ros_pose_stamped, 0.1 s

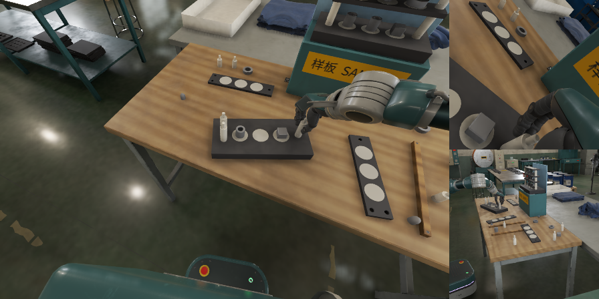R 520 -151 78, 0 2 -100, 97 24 1, 16, tips 15 30 124, 23 60 125, 6 62 125, -10 43 56, -22 42 51. Base. Camera 122 8 505, 54 10 -83, 17 -99 0
pose: {position: {x: 0.5199, y: -0.1514, z: 0.0781}, orientation: {x: -0.616, y: -0.788, z: -0.009, w: 0.005}}
gripper: {position: 0.0161}
thumb: {thumb_x: 0.0149, thumb_y: 0.0301, thumb_z: 0.1240}
index: {index_x: 0.0235, index_y: 0.0603, index_z: 0.1251}
middle: {middle_x: 0.0064, middle_y: 0.0622, middle_z: 0.1245}
ring: {ring_x: -0.0101, ring_y: 0.0434, ring_z: 0.0555}
little: {little_x: -0.0220, little_y: 0.0419, little_z: 0.0507}
base: {forward: 0.0000, left: 0.0000, turn_left: 0.000}

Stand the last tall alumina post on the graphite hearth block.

pose: {position: {x: 0.5199, y: -0.1517, z: 0.0875}, orientation: {x: -0.616, y: -0.787, z: -0.008, w: 0.005}}
gripper: {position: 0.0257}
thumb: {thumb_x: 0.0149, thumb_y: 0.0241, thumb_z: 0.1239}
index: {index_x: 0.0235, index_y: 0.0673, index_z: 0.1251}
middle: {middle_x: 0.0064, middle_y: 0.0682, middle_z: 0.1245}
ring: {ring_x: -0.0101, ring_y: 0.0424, ring_z: 0.0565}
little: {little_x: -0.0220, little_y: 0.0409, little_z: 0.0518}
